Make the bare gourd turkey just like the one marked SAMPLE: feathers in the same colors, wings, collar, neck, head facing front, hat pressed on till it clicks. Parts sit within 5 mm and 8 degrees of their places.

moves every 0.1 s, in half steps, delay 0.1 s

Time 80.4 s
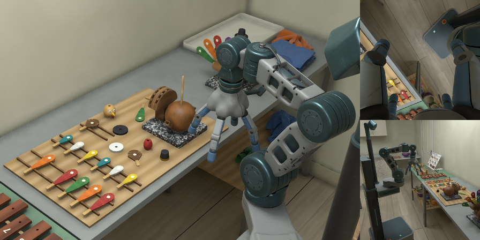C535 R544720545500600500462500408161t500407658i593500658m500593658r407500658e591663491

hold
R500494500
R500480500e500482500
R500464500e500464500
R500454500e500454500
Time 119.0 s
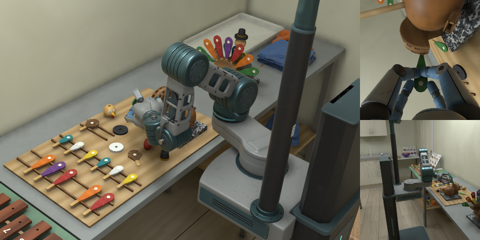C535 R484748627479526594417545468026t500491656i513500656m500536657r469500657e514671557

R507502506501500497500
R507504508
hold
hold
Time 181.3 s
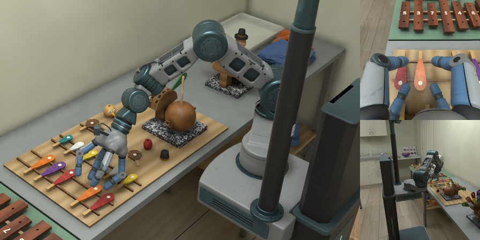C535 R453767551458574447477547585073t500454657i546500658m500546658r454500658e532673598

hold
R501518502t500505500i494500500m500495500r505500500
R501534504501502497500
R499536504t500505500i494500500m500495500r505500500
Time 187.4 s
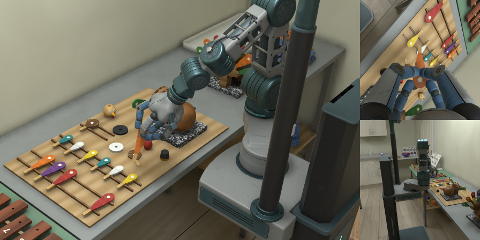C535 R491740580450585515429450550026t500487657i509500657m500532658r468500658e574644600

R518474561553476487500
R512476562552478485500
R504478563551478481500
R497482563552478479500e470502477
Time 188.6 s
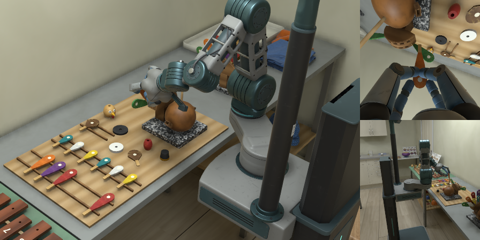C535 R485729620466558574407489465026t500487656i509500657m500532658r468500658e548648586

R488514532530494476500
R502520523517496488500
R507514512
hold
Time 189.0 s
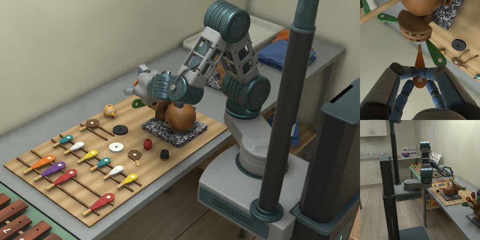C535 R484732627471549582408511461026t500487656i509500657m500532658r468500658e540651581

R500500500
hold
hold
hold
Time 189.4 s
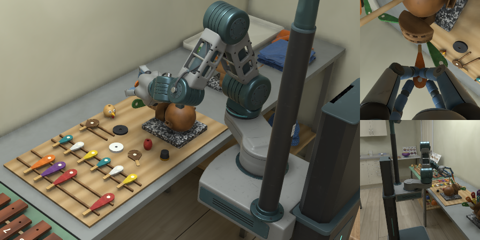C535 R484732627471548582408510461026t500487656i509500657m500532658r468500658e540651581

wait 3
R500502500502500499500
R501504502
R503506503
R504506505
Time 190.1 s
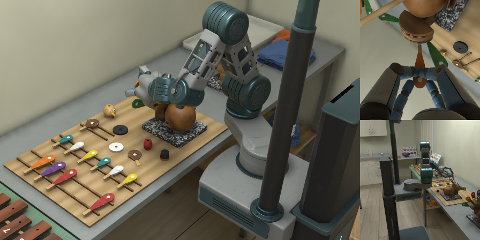C535 R484733627471548583408511461026t500487656i509500657m500532658r468500658e540651580

R503504503
R503504503
R503506503
R504506505
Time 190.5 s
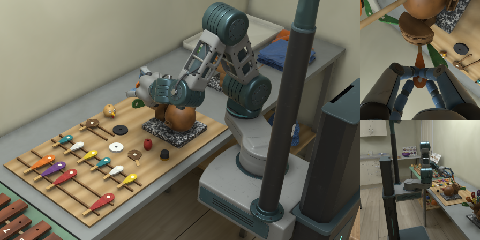C535 R485734628471548583408511461026t500487656i509500657m500532658r468500658e540652580

R504506505
R505506507
R505506507
R504508505
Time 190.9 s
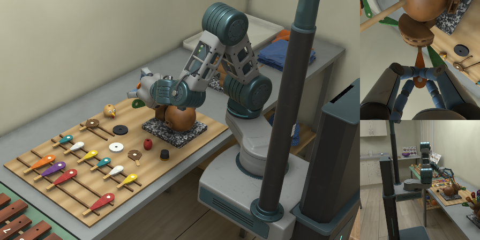C535 R486735629471548583409511461026t500487656i509500657m500532658r468500658e539652581

R504508505
R504508505
R506506504
R506506504
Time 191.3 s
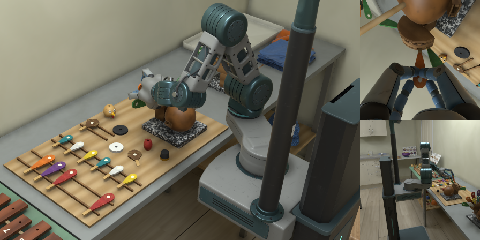C535 R486737630471548583408511461026t500487656i509500657m500532658r468500658e539652580

R504506505
hold
hold
hold
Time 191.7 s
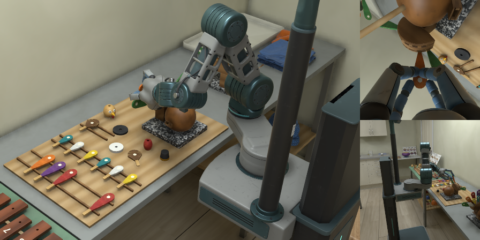C535 R487738631471548583409511461026t500487656i509500657m500532658r468500658e539653580

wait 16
Rt500498500i501500499m500497498r504500498
Rt500483502i517500502m500504499r497500499
Rt500470502i535500502m500511500r489500500
Rt500469500i538500501m500513500r487500500
R497494497t500478499m500511500r488500500
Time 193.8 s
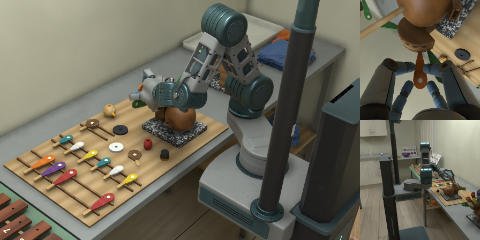C535 R487738631471548583408511461060t500461658i536500659m500540657r460500657e539653580

R493488492i513500498m500506500r494500500
R485476482t500497500i504500499
R477464472495500504500
R472456465481504518500t500501500i499500500
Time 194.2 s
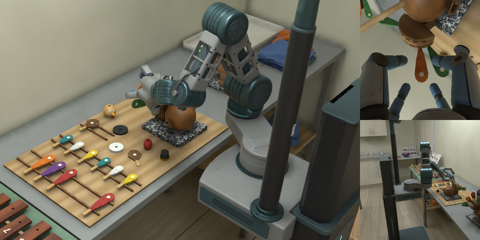C535 R484733627470549582408510461076t500451657i548500657m500546657r454500657e540651581

R472456465467510531500t500501500
R476466470460512536500t500501500
R478480476457512535500t500501500i499500500
R477490478455514534500t500501500
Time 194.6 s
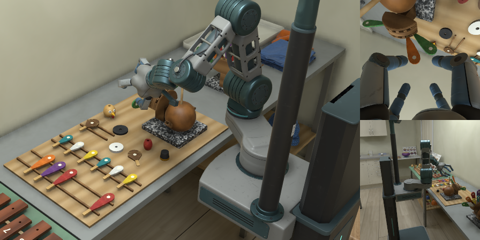C535 R479726620463562569407478470075t500452657i547500657m500546657r454500657e551646590

R476496481454516532500t500501500i499500500
R474502482453516528500t500501500i499500500
R470506481452518526500t500501500
R466510483453520523500
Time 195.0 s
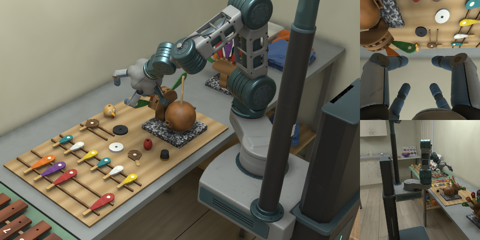C535 R473727615457574551412452495074t500453657i547500657m500546657r454500657e558645596

R461514480453520522500
R456518478450522520500
R453520477449522517500
R447524477450522514500
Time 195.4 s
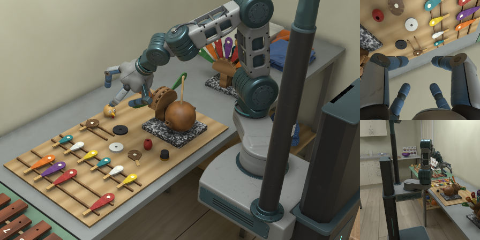C535 R464731610453582531422445528073t500454657i546500657m500546657r454500657e557645598

R442526476449524512500
R439528473448524508500
R435530473447524507500
R430534472448524504500e435528520
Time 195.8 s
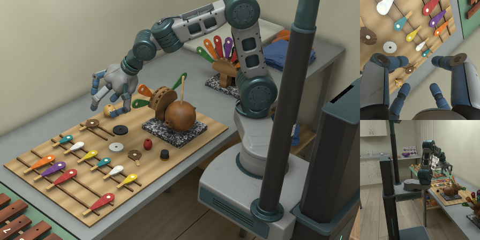C535 R451736604451587508433456560073t500454657i546500657m500546657r454500657e547648600

R427536469449526501500e431538521
R425538470448526498500
R421542469447524496500
R417546466449524493500
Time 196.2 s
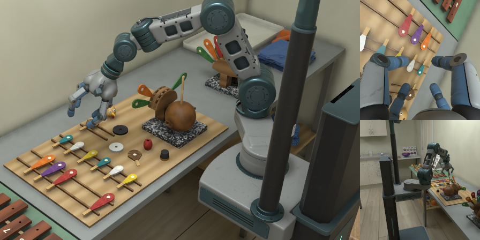C535 R435744597452586485447485583073t500454657i546500657m500546657r454500657e531656605

R419548466450524491500
R420552467449524489500
R423558471448524487500
R433566473449524482500
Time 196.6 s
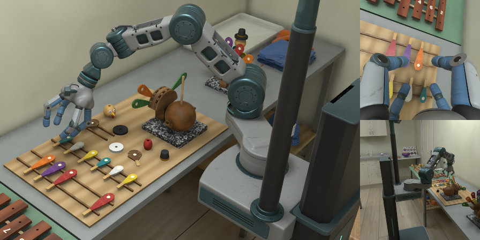C535 R418754589455581463464521591073t500454657i546500657m500546657r454500657e510670610

R448570479453522481500
R469566486467514486500
R487554494483506494500
R497530499493502498500
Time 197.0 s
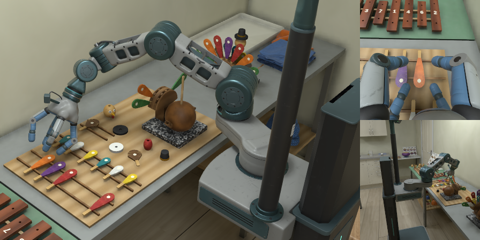C535 R410766586459576449477545586073t500454657i546500657m500546657r454500657e498682614

R500512500
hold
hold
hold
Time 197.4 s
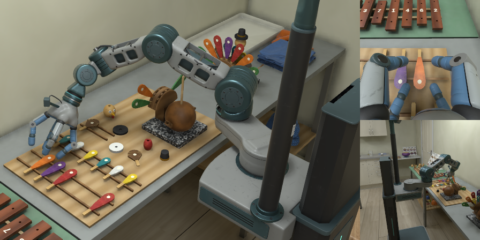C535 R410768585459575448478547586073t500454657i546500657m500546657r454500657e497685614

R502516499498502501500t500505500i495500500m500495500r505500500
R502530499
R500532500t500505500i495500500
R500522500t500505500i495500500m500496500r505500500
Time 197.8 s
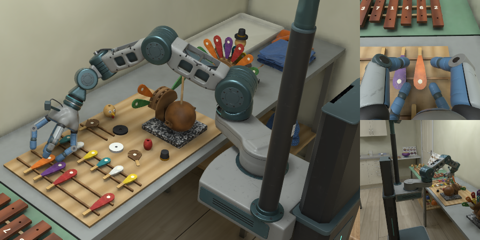C535 R411773585458574448478547585065t500458657i542500657m500542657r458500657e496688615

Rt500505500i495500500m500496500r505500500
R500506500t500505500i495500500m500496500
R499504498497500499500t500505500i495500500m500496500r504500500
Rt500505500i495500500m500496500r504500500
